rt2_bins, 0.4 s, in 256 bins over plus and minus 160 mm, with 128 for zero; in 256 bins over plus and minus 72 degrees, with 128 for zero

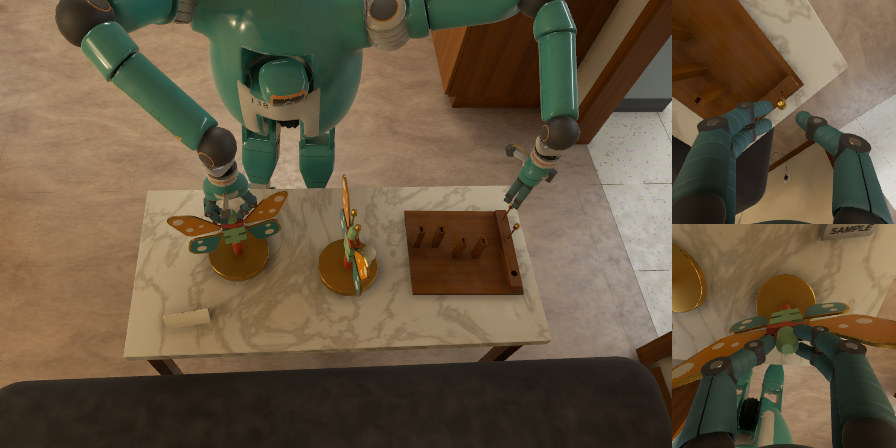R 442 -68 196, 0 1 -100, 24 -97 0, 19, tips 0 -18 145, 12 18 147, -12 19 147. L 288 605 146, 0 0 -100, -78 62 0, 26, tips 0 22 145, 12 -21 146, -12 -21 147. Base. Camera 1024 142 1193, -50 2 -86, -7 100 6

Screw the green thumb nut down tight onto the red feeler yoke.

0 127 127 128 127 127 211 207 128 127 128 128 130 128 128 129 128 128 128 128 128 128 128 203 128 128 128 128 128 128 128 128 128 128 128 128
